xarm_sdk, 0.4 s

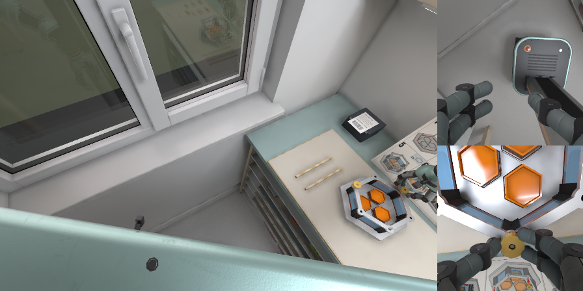R 466 -618 102, 0 0 -100, 85 52 0, 18, tips 0 -18 146, 12 16 147, -12 18 147. L 131 240 107, 0 0 -100, 0 -100 0, 38, tips 0 28 146, 12 -27 147, -12 -27 147. Base. Camera 119 9 826, 51 8 -86, 15 -99 0
right.set_servo_cartesian([465.7, -618.2, 102.2, -179.9, -0.1, 121.3])
right.set_gripper_position(119)
right.move_thumb(0.0, -17.8, 145.6)
right.move_index(11.5, 15.8, 146.5)
right.move_middle(-11.5, 18.2, 147.1)
left.set_servo_cartesian([131.3, 239.9, 106.7, -179.9, 0.0, 0.0])
left.set_gripper_position(258)
left.move_thumb(0.0, 28.4, 145.7)
left.move_index(11.5, -27.0, 146.6)
left.move_middle(-11.5, -27.0, 146.6)
base.move(0.0, 0.0, 0.0)

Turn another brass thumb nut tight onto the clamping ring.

right.set_servo_cartesian([466.1, -618.4, 102.4, -179.9, 0.4, 68.6])
right.set_gripper_position(20)
right.move_thumb(0.0, -6.7, 140.6)
right.move_index(11.5, 7.9, 143.6)
right.move_middle(-11.5, 7.2, 143.1)
left.set_servo_cartesian([131.3, 239.7, 106.7, -179.9, 0.0, 0.0])
left.move_thumb(0.0, 28.2, 145.6)
left.move_index(11.5, -26.8, 147.0)
left.move_middle(-11.5, -26.8, 147.0)
base.move(0.0, -0.1, 0.0)
